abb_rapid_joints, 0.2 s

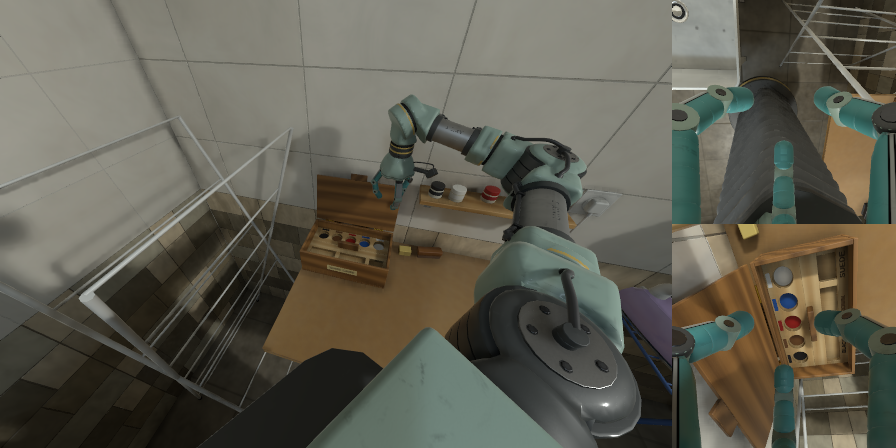R joints 94 78 -85 95 -133 120 72, 430 -531 317, 5 -6 -100, 11 99 -5, 54, tips 0 -35 146, 31 18 147, -30 18 146. L joints 147 65 -102 129 -103 123 2, 331 298 515, 26 0 -97, 91 -34 24, 55, tips 0 35 147, 30 -18 147, -31 -18 147. Torso joints 496. Base. Head -38 42. Camera 90 -52 718, 58 -46 -67, -61 -79 0
T_ROB_R: MoveAbsJ [93.6,78.2,-84.6,95.1,-133.4,119.9,71.8], vmax, fine, tool0;
T_ROB_R: g_MoveTo 54.4;
T_ROB_R: Set_thumb [0.0,-35.1,146.2];
T_ROB_R: Set_index [30.5,17.8,146.7];
T_ROB_R: Set_middle [-30.4,17.5,146.5];
T_ROB_L: MoveAbsJ [146.6,64.5,-101.8,128.5,-102.9,123.2,1.8], vmax, fine, tool0;
T_ROB_L: g_MoveTo 54.6;
T_ROB_L: Set_thumb [0.0,35.2,146.7];
T_ROB_L: Set_index [30.2,-18.1,146.5];
T_ROB_L: Set_middle [-30.7,-17.9,146.7];
Set_torso [496.3];
Set_base [0.0,0.0,0.0];
Set_head [-37.9,42.1];

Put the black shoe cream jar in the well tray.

T_ROB_R: MoveAbsJ [100.0,82.0,-84.7,92.8,-139.0,129.5,65.6], vmax, fine, tool0;
T_ROB_R: g_MoveTo 54.5;
T_ROB_R: Set_thumb [0.0,-34.7,146.2];
T_ROB_R: Set_index [30.6,17.9,146.6];
T_ROB_R: Set_middle [-30.2,18.0,146.4];
T_ROB_L: g_MoveTo 55.0;
T_ROB_L: Set_thumb [0.0,35.3,146.7];
T_ROB_L: Set_index [30.0,-18.1,146.5];
T_ROB_L: Set_middle [-31.0,-18.1,146.6];
